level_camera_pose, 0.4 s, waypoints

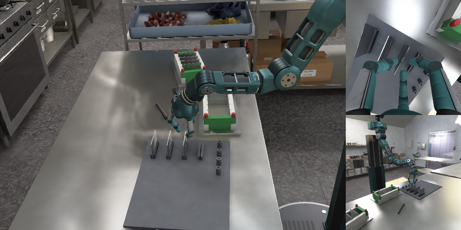R -8 836 1157, -3 98 18, 99 6 -15, 29, tips 0 -23 153, 20 11 152, -20 12 152. Base. Camera 953, -4 55 83, 100 6 0
R498709539497598518599506485029t500500500i500500500m500500500 B500500500

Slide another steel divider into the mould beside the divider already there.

R497711538497598518599505487030
